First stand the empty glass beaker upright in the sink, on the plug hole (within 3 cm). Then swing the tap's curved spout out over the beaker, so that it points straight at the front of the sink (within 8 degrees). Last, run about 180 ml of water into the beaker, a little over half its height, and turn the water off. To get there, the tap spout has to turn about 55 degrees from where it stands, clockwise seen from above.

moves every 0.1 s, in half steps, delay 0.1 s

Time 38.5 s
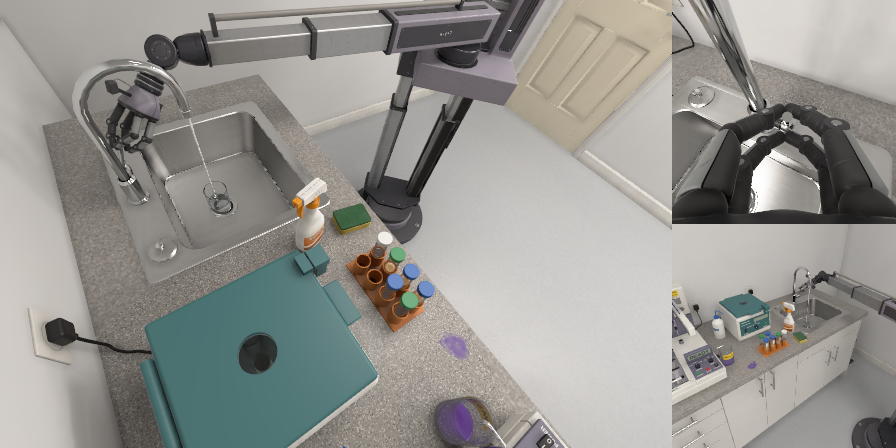C556 R387647400460563434415500552000t519495646i518508647m482507646r482494646e435608450

hold
hold
Rm500496499
hold
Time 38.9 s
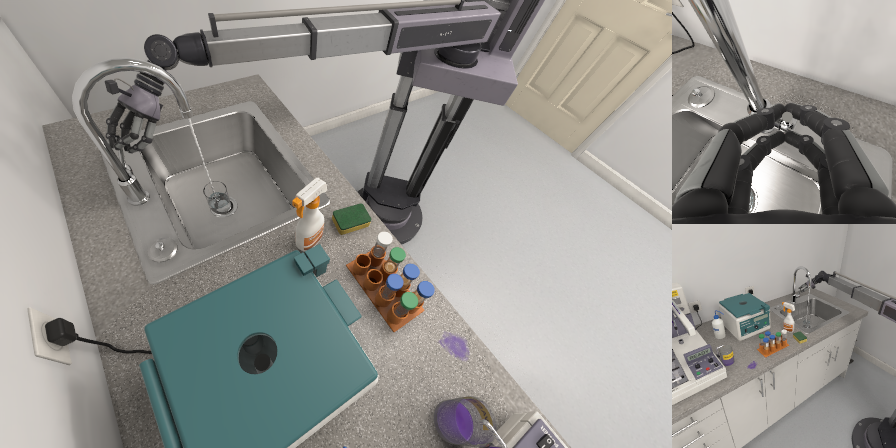C556 R387647400460563434415500552000t519495646i518508647m482507646r482494646e435608450

hold
hold
hold
hold
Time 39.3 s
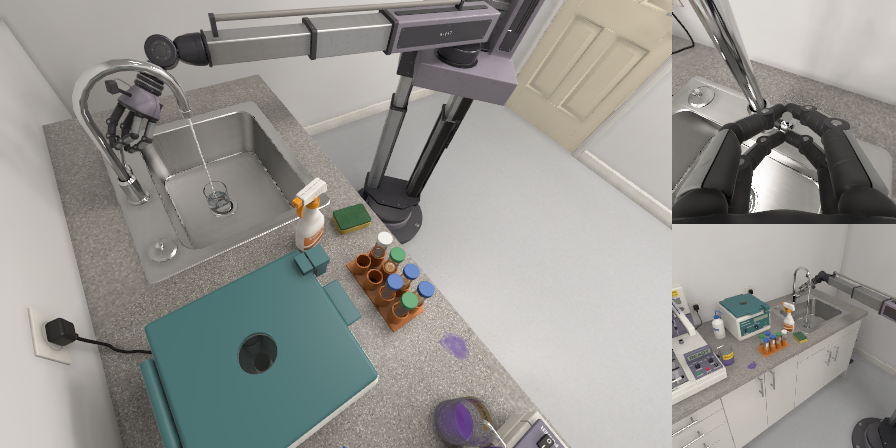C556 R387647400460563434415500552000t519495646i518508647m482507646r482494646e435608450

hold
hold
hold
hold
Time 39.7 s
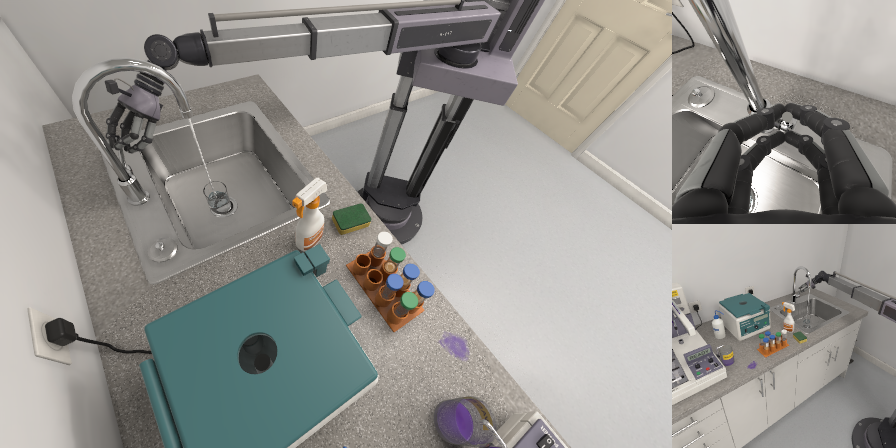C556 R387647400460563434415500552000t519495646i518508647m482507646r482494646e435608450

hold
hold
hold
hold
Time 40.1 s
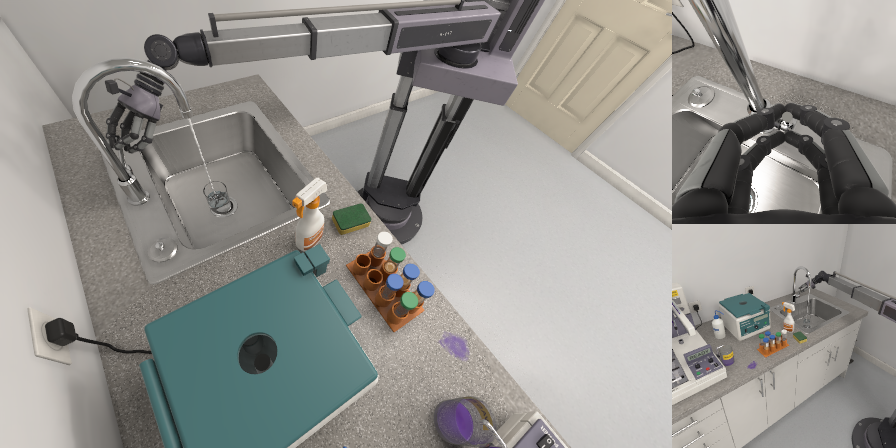C556 R387647400460563434415500552000t519495646i518508647m482507646r482494646e435608450

hold
R502498504
R494498496
R483498489
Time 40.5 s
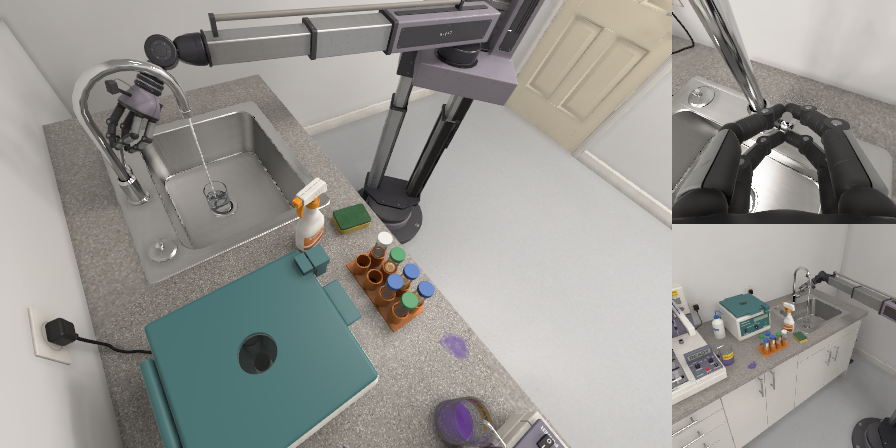C556 R387647399460564434415500552000t519495646i518507647m482507646r482494646e435608450

R475500484
R472500478
R472500474
R470500472t500502499
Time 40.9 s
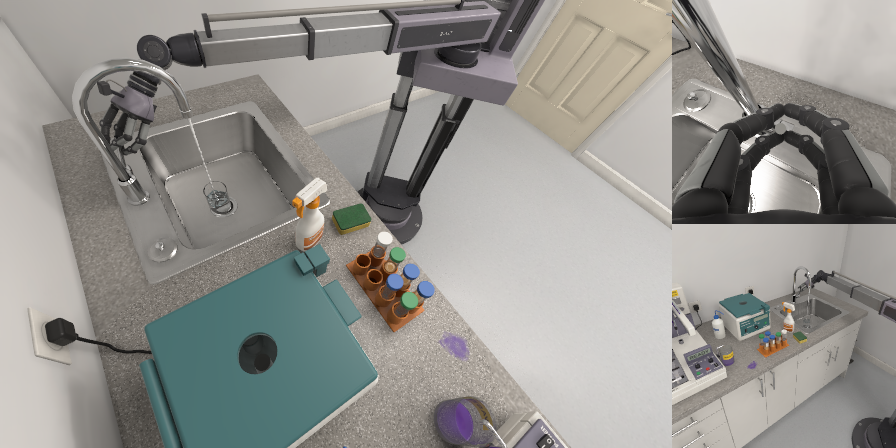C556 R383647397460564435415500552000t519494646i518507647m482507646r482492646e430608447

R476502478m500495498
Ri500495498
Rm500495499r500507498
hold
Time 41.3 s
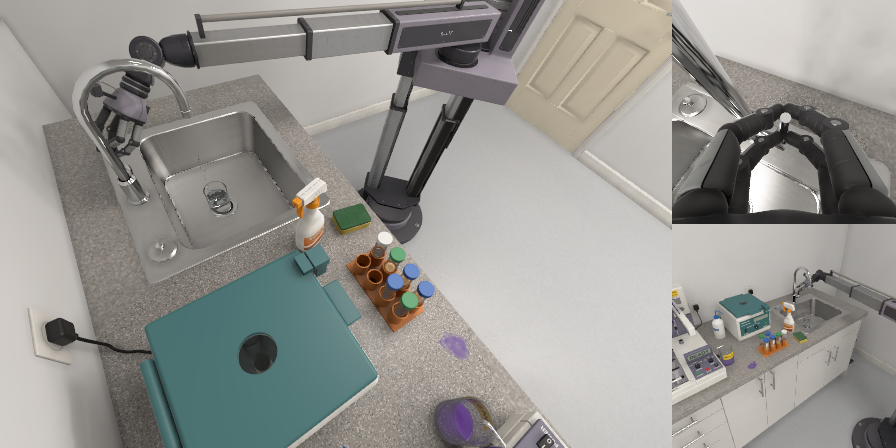C556 R381647396460564435415500552000t519494646i518507647m482507645r482492646e428608446

hold
R487500483
R485500481
hold
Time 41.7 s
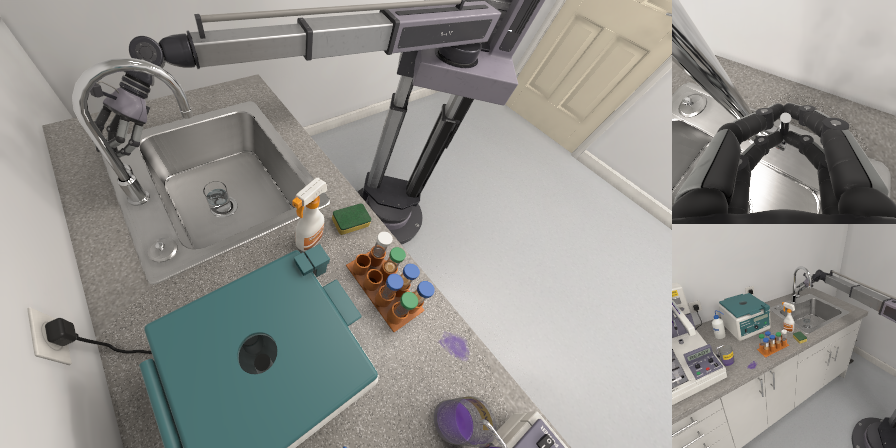C556 R381647396460564435415500552000t519494646i518507647m482507645r482491646e428608445

Rt500502499
hold
hold
R497500490t500502499i500496498r500507499
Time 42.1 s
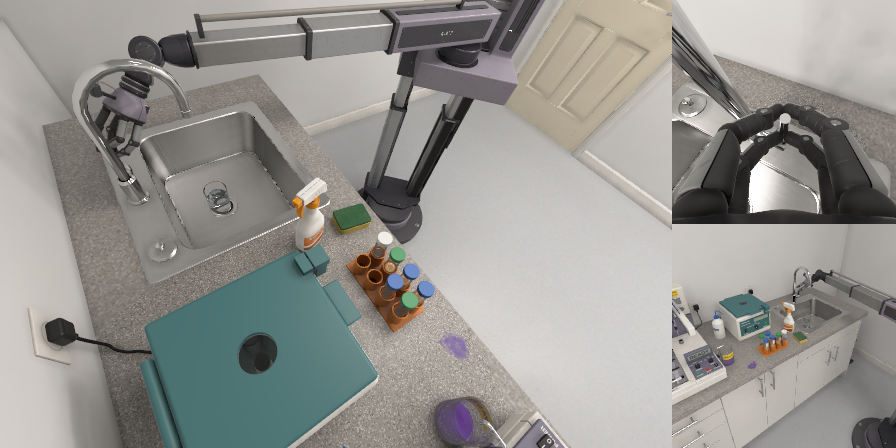C556 R381647396460565435415500552000t519494646i518507647m482507645r482491646e428608445

R508500497t500499500i500500499m500499500r500503500
R508500497t500491501i500509500m500507501r500494501
Rt500483500i500517500m500514500r500485500
Rt500483500i500518500m500519499r500481500
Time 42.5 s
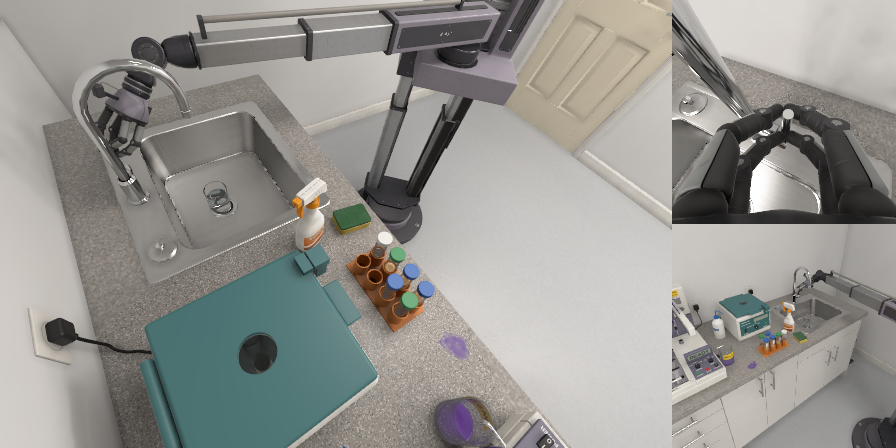C556 R382648396460564435415500552005t519489647i518510646m482511646r482491646e430608446

Ri500513500m500517500r500487500
Rm500508500
R502498502t500498500r500497500
R505498510t500493500i500507500m500505500r500493500
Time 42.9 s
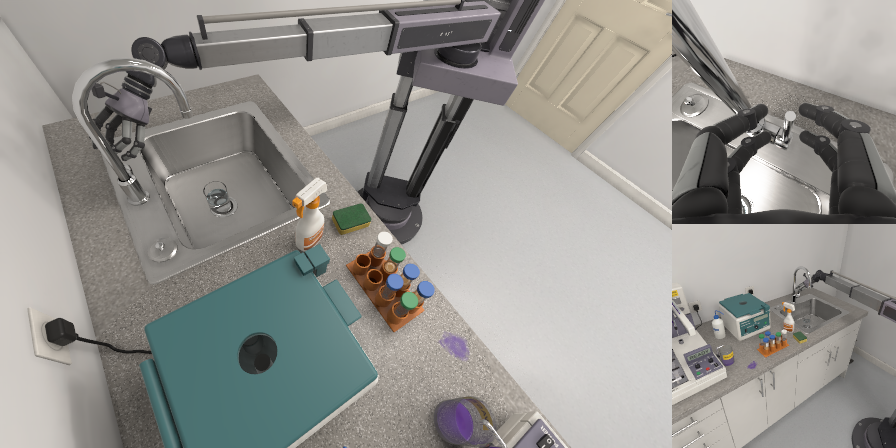C556 R382647395460564434415500552035t519474646i518526646m482527646r482475646e430608446

R507496522498500502500t500488500i500512500m500510500r500487500
R512492535t500486500i500514500m500513500r500485500
R521492545496500502500
R532490554494500502500
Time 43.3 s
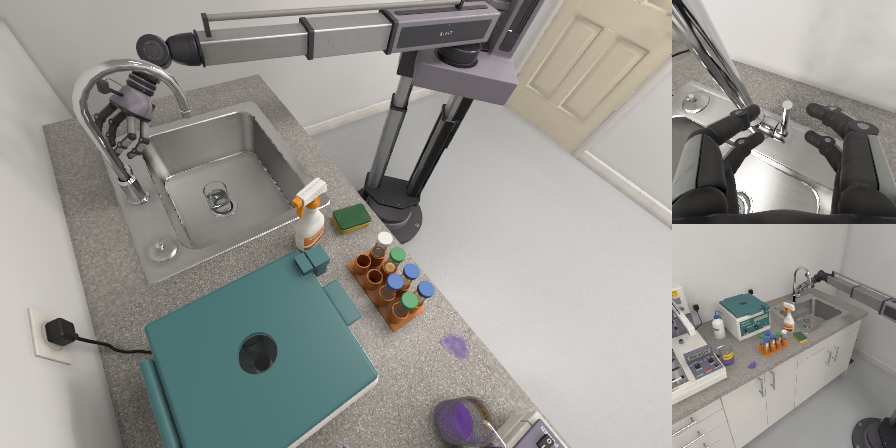C556 R385646402459562433415500552062t519461646i518538647m482538646r482461646e433608453

R540488559492500505500
R546486565492500505500
R547486569494500504500
R542488561494500504500
